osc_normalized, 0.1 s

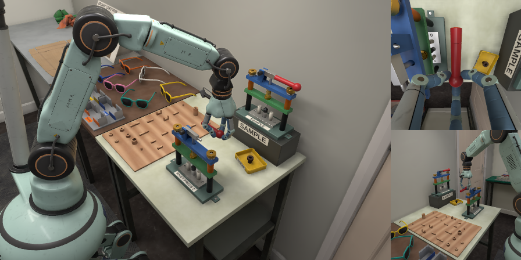R 434 -193 184, 1 -1 -100, 86 -50 1, 22, tips 0 -19 146, 17 9 146, -17 10 146. Base. Camera -127 -754 813, 50 61 -61, 78 -63 0

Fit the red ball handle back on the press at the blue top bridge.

[-0.056, -0.055, 0.053, 0.000, 0.000, 0.000, 0.73, 0.000, 0.000, 0.000, 0.000, 0.000, 0.000, 0.000, 0.000, 0.000, 0.000, 0.000, 0.000]
